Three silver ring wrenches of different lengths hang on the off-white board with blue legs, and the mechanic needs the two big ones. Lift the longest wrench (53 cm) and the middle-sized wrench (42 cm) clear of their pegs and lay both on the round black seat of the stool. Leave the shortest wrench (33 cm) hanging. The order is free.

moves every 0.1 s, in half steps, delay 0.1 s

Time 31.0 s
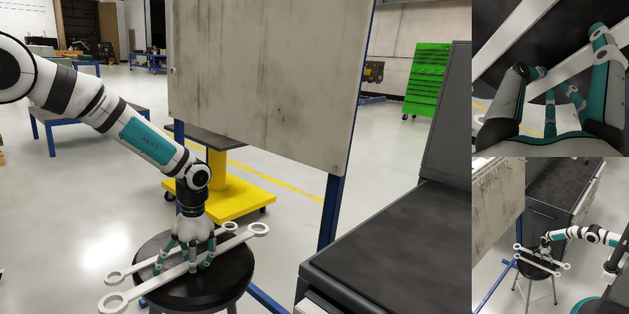C519 R480633417501600500567500425028t500477647i589471645m513517647r487518646l410471645e413509368

R499504497
R498504499
R496504499
R497492497
hold
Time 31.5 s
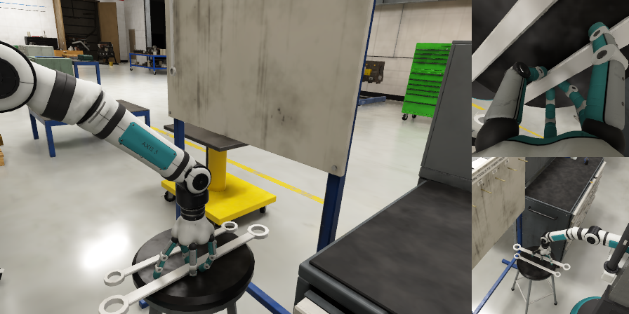C519 R480633417501600500567500425028t500477647i589471645m513517647r487518646l410471645e413511367

hold
hold
Rt500527483m502479490r494483493
R498494499
R498498499t500518490m499487494r498489496
Rt500504498m500496499r499497499
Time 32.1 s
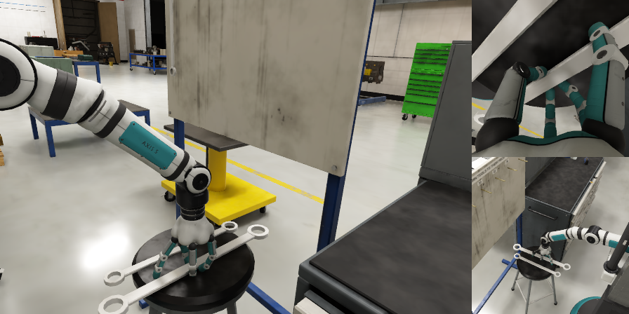C519 R481633418501600500567500425028t500477647i589471645m513517647r487518646l410471645e413511367

Rt500499500m501500500r501500500
Rt500499500r499500500
Rt500499500m502500500
Rr499500500
Rt500497500m503502500r498503500
Rt500493499i510497495m506507499r495507500l490497495
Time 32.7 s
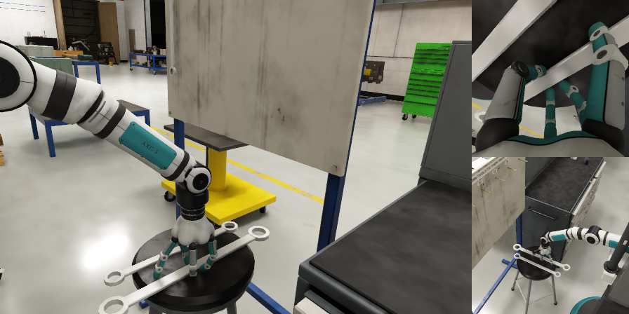C519 R481633418501600500567500425034t500475647i589471645m514519647r486520646l410471645e413511367

Rt500492499i513496492m507508499r494507500l487496492
Rt500493499i513496492m504506499r496504500l487496492
Rt500499500i513496491m501502500r499501500l488496491
Rm499499500r501499500l489496491
Ri508498494l491497493
